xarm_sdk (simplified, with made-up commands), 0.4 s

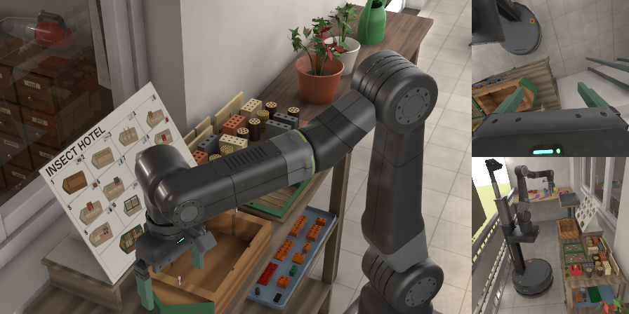R 304 376 1181, 0 0 -100, 0 100 0, 110. Base. Camera -286 910 1995, 53 -62 -58, -77 -64 0
arm.set_servo_cartesian([304.0, 375.8, 1180.6, -179.8, 0.0, 180.0])
arm.set_gripper_position(850)
base.move(0.0, 0.0, 0.0)

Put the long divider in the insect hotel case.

arm.set_servo_cartesian([304.1, 375.9, 1180.6, -179.9, 0.0, 180.0])
base.move(32.0, -98.6, 4.5)
